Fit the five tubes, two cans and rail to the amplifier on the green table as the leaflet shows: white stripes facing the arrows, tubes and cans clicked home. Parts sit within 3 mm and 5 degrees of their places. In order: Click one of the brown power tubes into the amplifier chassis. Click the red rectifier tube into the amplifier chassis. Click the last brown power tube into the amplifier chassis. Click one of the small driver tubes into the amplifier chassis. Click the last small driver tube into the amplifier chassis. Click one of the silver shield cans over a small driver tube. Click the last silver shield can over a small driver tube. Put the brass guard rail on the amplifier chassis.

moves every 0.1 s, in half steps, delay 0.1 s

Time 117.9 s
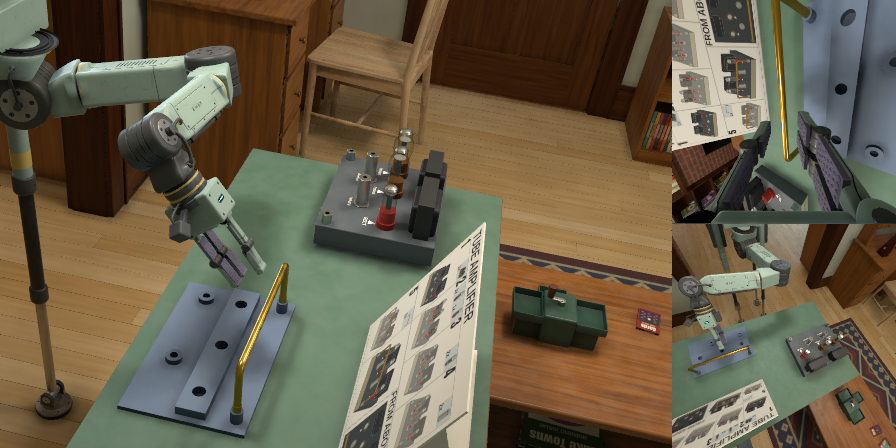C533 R486698509561578490424562520033e460661604

R510516479
hold
hold
R501500501
R501500501500500500500
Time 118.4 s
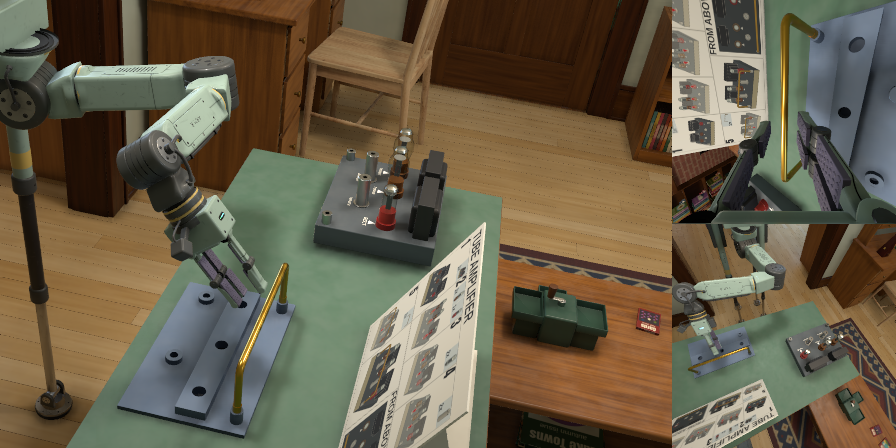C533 R487701503562578488424563515033e460663600

hold
R500500500
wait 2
R510512496
R520526495
R530542493
R534544495
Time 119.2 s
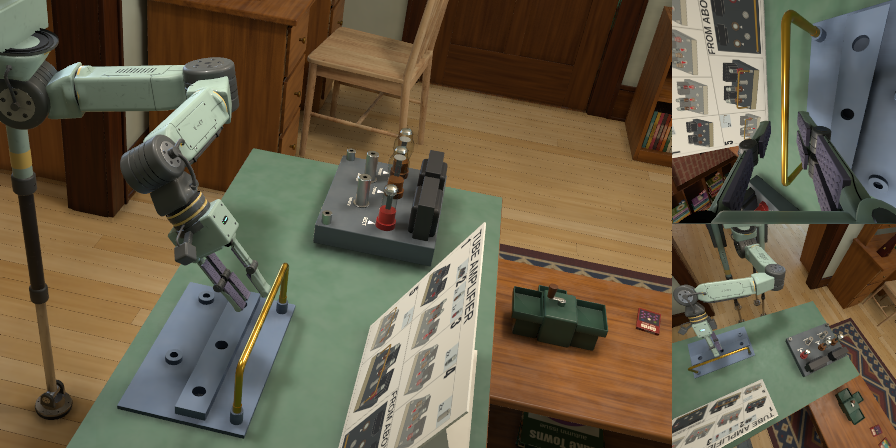C533 R490704502562578488424563515033e461665599

R530536493
R521526496500500500466
R511514497
R506506500
hold
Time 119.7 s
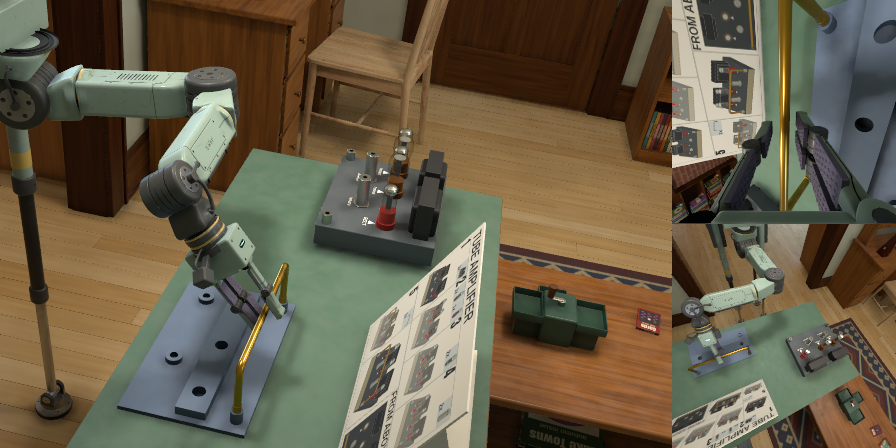C533 R496711501562578488424563515022e461668599

hold
hold
R500496500
R500490500
R500484500
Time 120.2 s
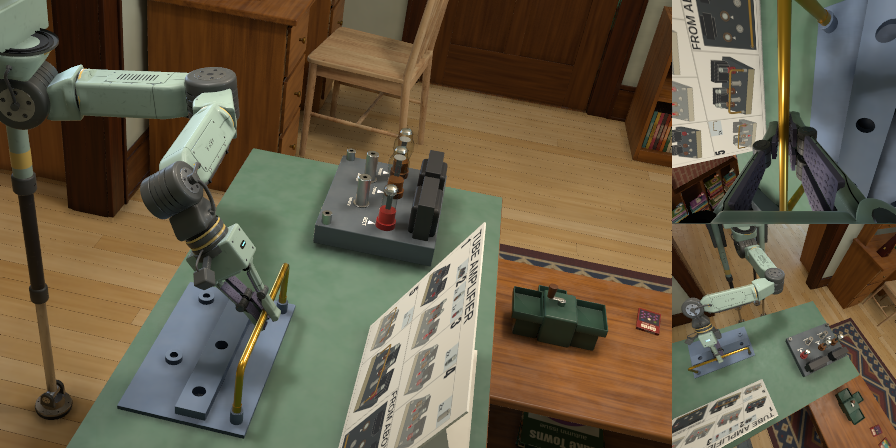C533 R496711501562578488424563515010e461668599

R500480500
R500476500
R500472500
R497470500
R500466503
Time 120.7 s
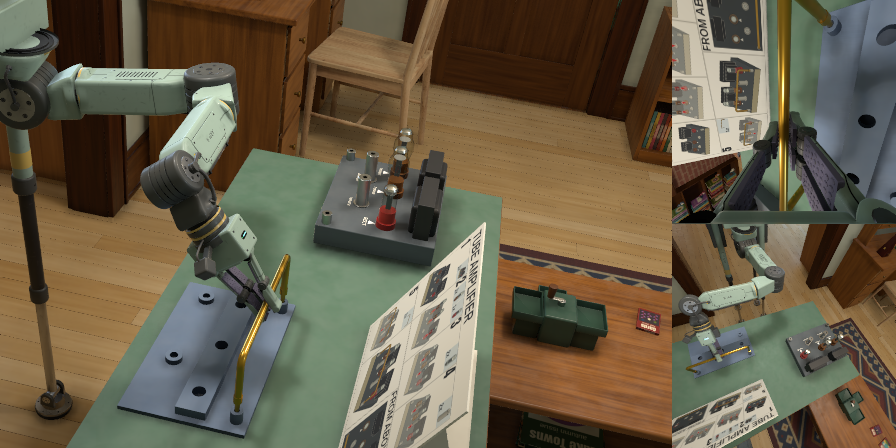C533 R496706501562578488424563515010e461665598

R505458523
R512454547
R518454574e502490568
R524460591
R526468602
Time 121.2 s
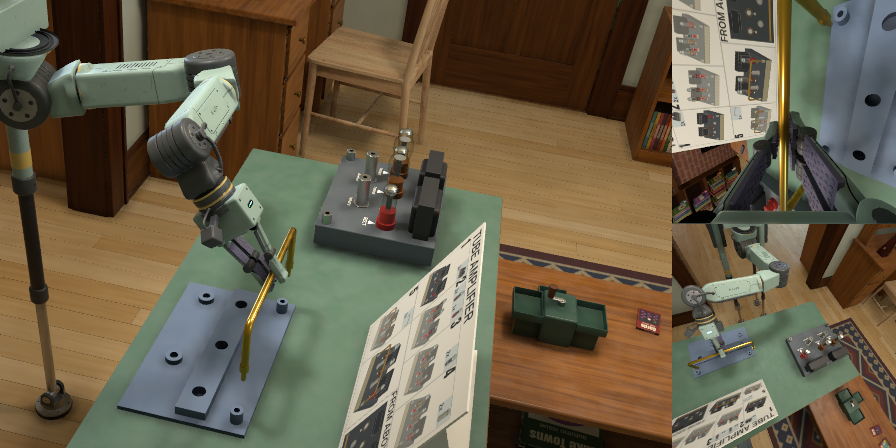C533 R498695512562578488424563515010e461661611

R528472607
R526476608
R526478608
R526480608
R526482608
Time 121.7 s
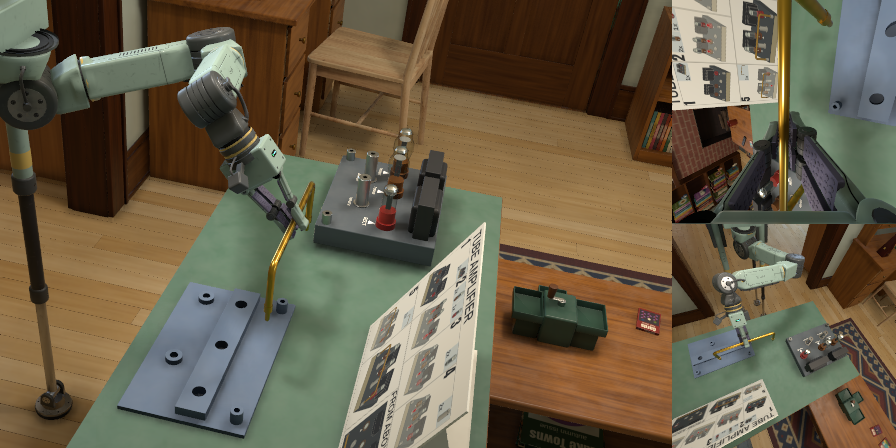C533 R505688539562578487424563515010e456660637

R528486607e469516586
R528488607501498499500
R528490609
R526490608
R528494607
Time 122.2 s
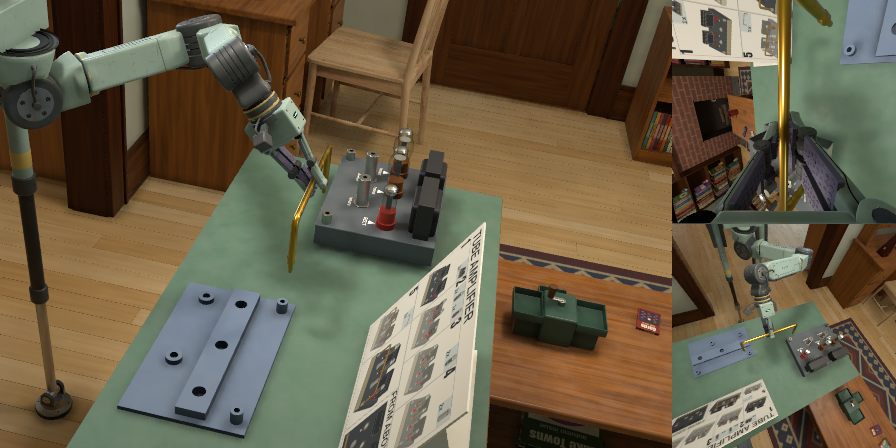C533 R512685567562577488424564515010e446664658

R528496609
R528498609e454532564
R528500609e454534559
R528504609500498500500
R526506608
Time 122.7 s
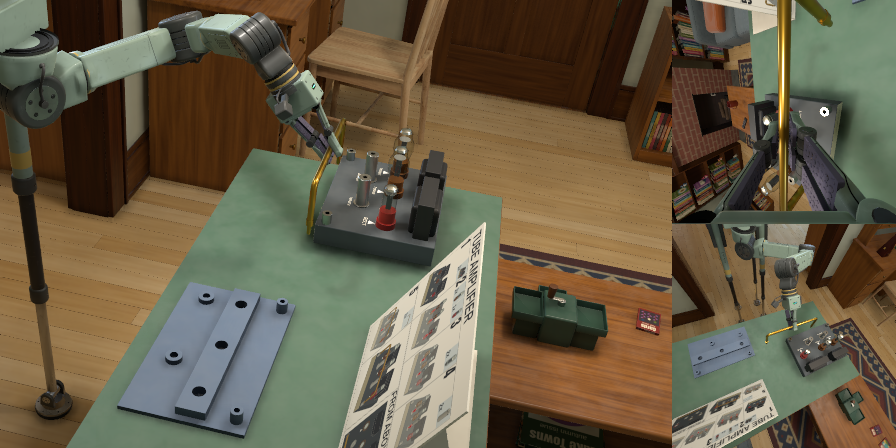C533 R519685595562577488424564515010e434671674

R525508607
R526512605
R524518591
R517522570
R509524541
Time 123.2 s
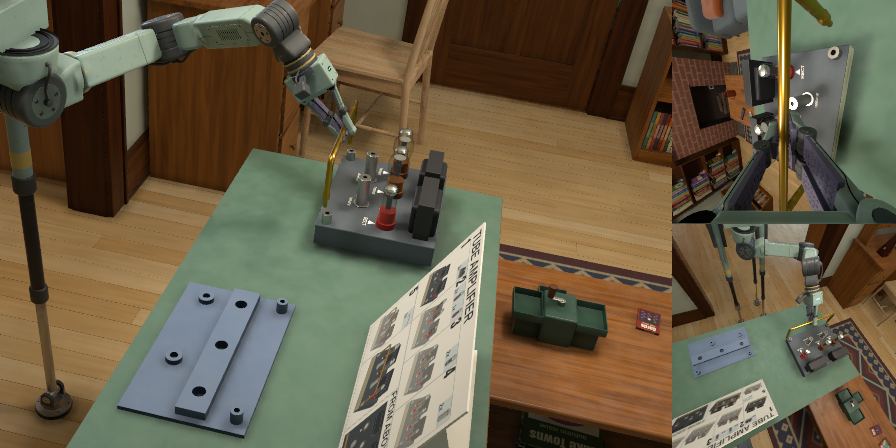C533 R526688620562577488424563515010e424677683

R504520518
R500514503
hold
hold
R500498500
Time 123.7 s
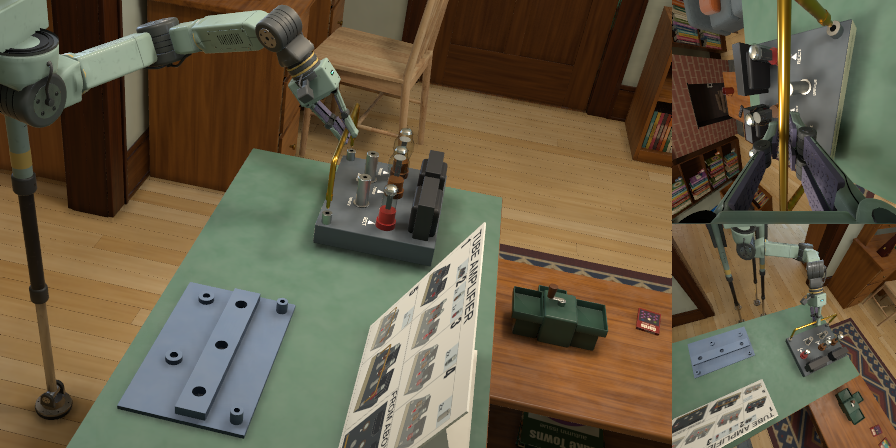C533 R527692624562577488424564514010e423679684

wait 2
R500508500
R499518501499500499500
R500530503
R500532500
R500530500
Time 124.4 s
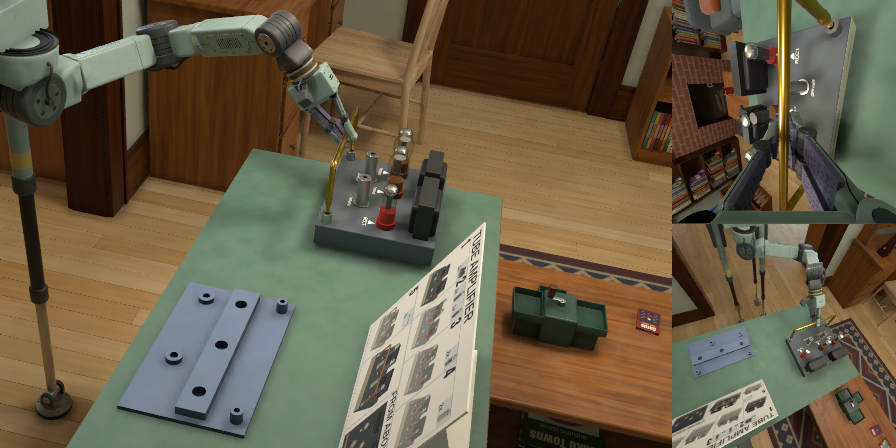C533 R527696624563577488425564514010e422682684

R500524500
R500514500
hold
hold
R500502500500500500524
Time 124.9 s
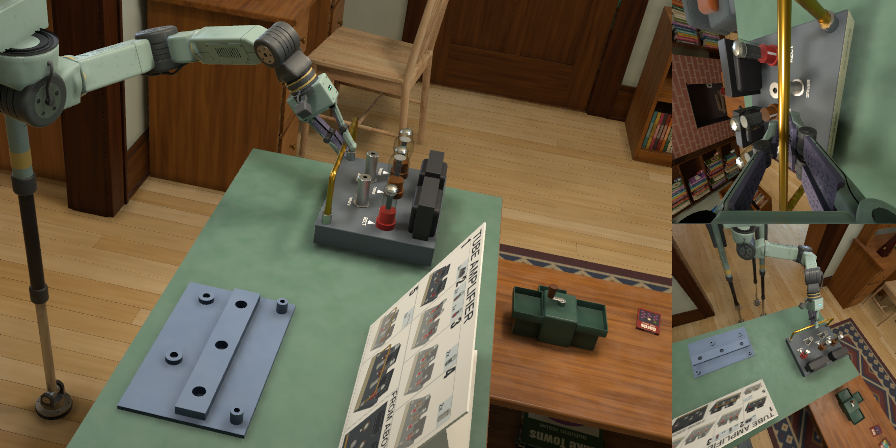C533 R527700624563577488425564514010e422684685

R500500500
hold
R500496500
R490488501
R479474504
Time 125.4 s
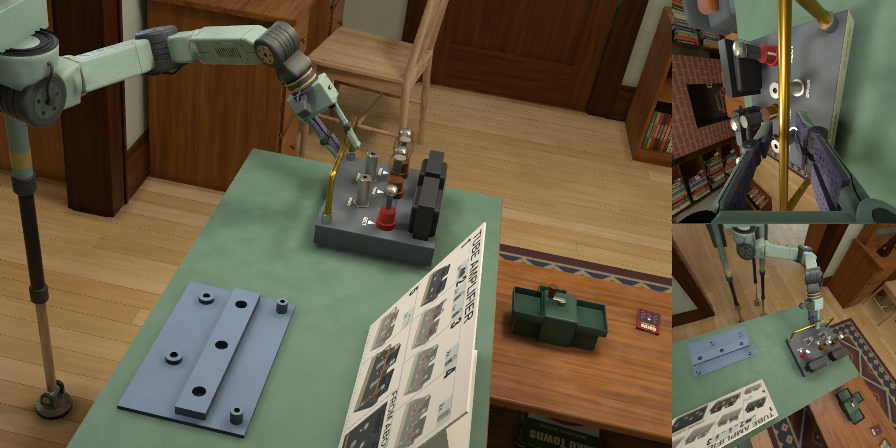C533 R526700624563577488425564514033e422684685

R463450508e486480511
R450428509500500500540e477468514
R446410510500500500540e479458512
R450406509501500501540
R457414508501500501540
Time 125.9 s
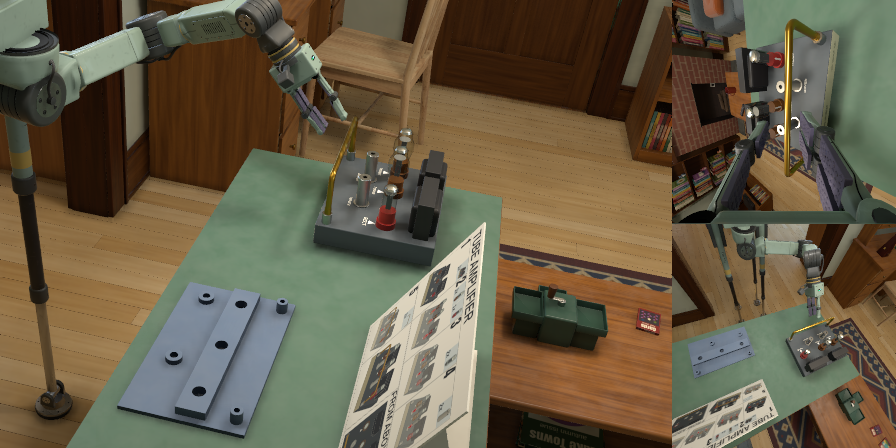C533 R515681626563576488425565514047e416675688

R467426506499500501540
R479446504499500501534
R489468503
R494484500
hold
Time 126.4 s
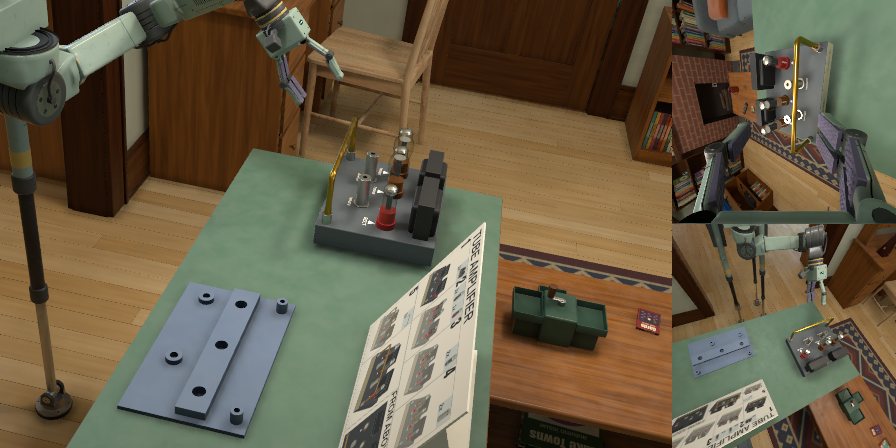C533 R509669627563577488424564514090e414668688

hold
hold
hold
hold
hold
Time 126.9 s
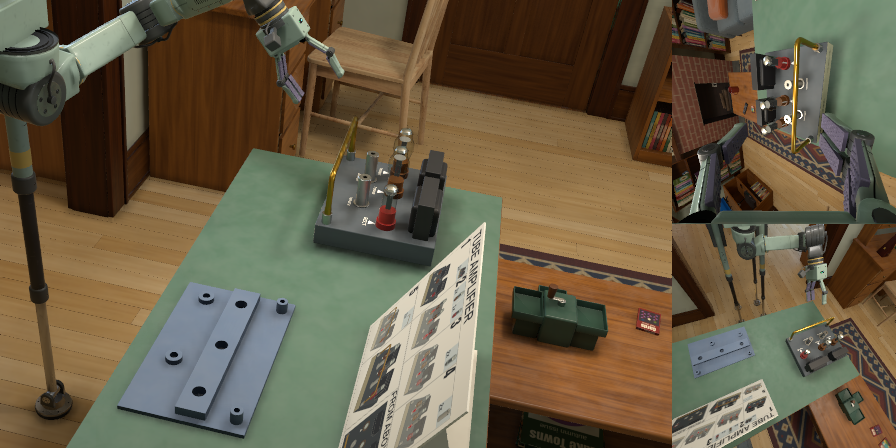C533 R509669627563577488424564514089e414668688

hold
hold
hold
hold
hold
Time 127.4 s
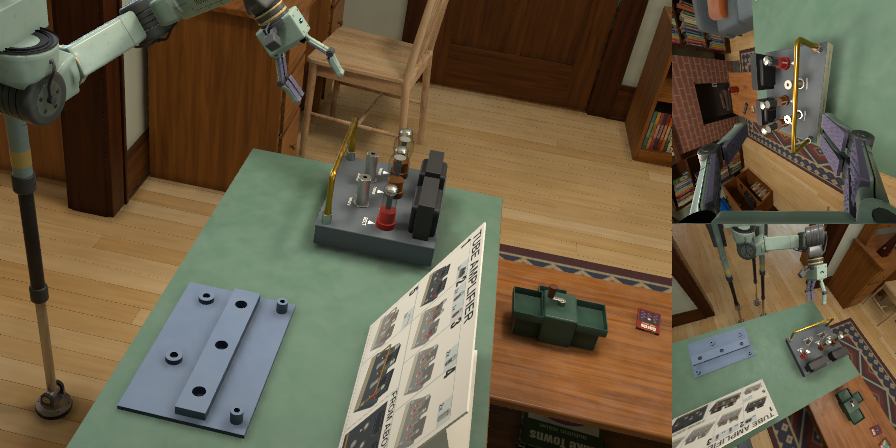C533 R509669627563577488424564514089e414668688

done
